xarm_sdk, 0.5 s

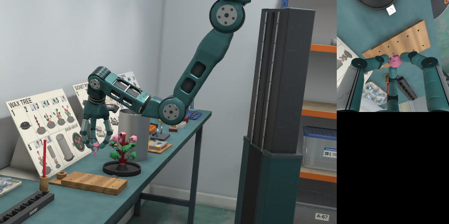R 451 -200 140, -1 9 -100, -8 99 10, 25, tips 0 -18 152, 22 13 153, -16 9 152. Base. Camera 567 1388 570, -22 -96 -19, -97 21 8
arm.set_servo_cartesian([450.8, -200.0, 139.7, 174.5, 0.2, -175.2])
arm.set_gripper_position(143)
arm.move_thumb(0.0, -17.8, 152.3)
arm.move_index(22.4, 12.9, 152.8)
arm.move_middle(-16.1, 9.3, 152.4)
base.move(0.0, 0.0, 0.0)

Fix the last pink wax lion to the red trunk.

arm.set_servo_cartesian([367.9, -287.8, 212.7, 175.4, 1.7, -174.6])
arm.set_gripper_position(56)
arm.move_thumb(0.0, -15.5, 151.7)
arm.move_index(19.8, 11.3, 152.5)
arm.move_middle(-12.6, 7.6, 151.1)
